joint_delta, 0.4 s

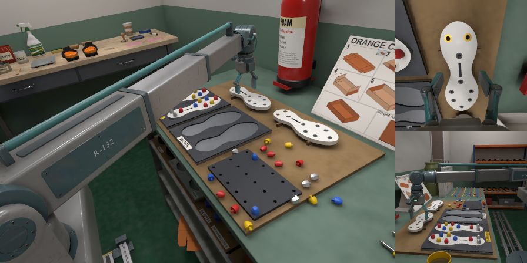R joints -32 91 247 227 0 -91 121, 843 493 65, -1 0 -100, 100 1 -1, 74. Torso joints 606. Base. Camera 252 -359 525, 31 78 -54, 89 -44 -12

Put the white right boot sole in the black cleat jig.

R500488500500500512500500
